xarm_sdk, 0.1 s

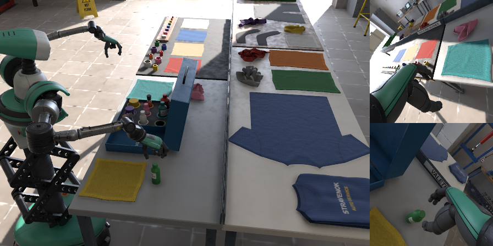R 341 -598 963, 0 0 -100, 91 -42 0, 52, tips 15 14 124, 24 80 125, 6 81 125, -10 41 66, -22 39 59. L 633 312 1040, 0 0 -100, -99 11 0, 66, tips 15 -6 125, 23 -88 126, 6 -87 126, -10 -40 66, -22 -39 59. Base. Camera -283 -1634 2002, 50 64 -58, 79 -61 0
right.set_servo_cartesian([340.7, -598.4, 963.3, -179.8, 0.2, 65.0])
right.set_gripper_position(457)
right.move_thumb(14.6, 13.8, 124.4)
right.move_index(24.0, 80.1, 125.2)
right.move_middle(5.9, 80.8, 125.0)
right.move_ring(-10.0, 40.6, 65.6)
right.move_little(-21.7, 39.3, 59.5)
left.set_servo_cartesian([632.9, 311.7, 1040.4, 179.9, -0.2, -96.4])
left.set_gripper_position(589)
left.move_thumb(15.2, -5.8, 124.6)
left.move_index(23.4, -87.6, 125.8)
left.move_middle(6.2, -87.0, 125.7)
left.move_ring(-9.7, -40.3, 65.8)
left.move_little(-21.6, -39.2, 59.4)
base.move(0.0, 0.0, 0.0)

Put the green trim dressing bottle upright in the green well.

right.set_servo_cartesian([340.8, -598.4, 959.9, -179.8, 0.4, 64.9])
right.set_gripper_position(440)
right.move_thumb(15.6, 16.8, 124.4)
right.move_index(24.0, 79.1, 125.2)
right.move_ring(-9.7, 41.2, 65.1)
right.move_little(-21.5, 39.4, 59.5)
left.set_servo_cartesian([633.1, 311.8, 1040.2, 179.9, -0.2, -96.4])
left.set_gripper_position(590)
left.move_thumb(14.7, -5.8, 124.6)
left.move_index(23.4, -87.8, 125.8)
left.move_middle(6.1, -87.2, 125.8)
left.move_ring(-9.7, -40.2, 65.9)
left.move_little(-21.4, -39.4, 59.1)
base.move(-0.1, -0.1, 0.0)
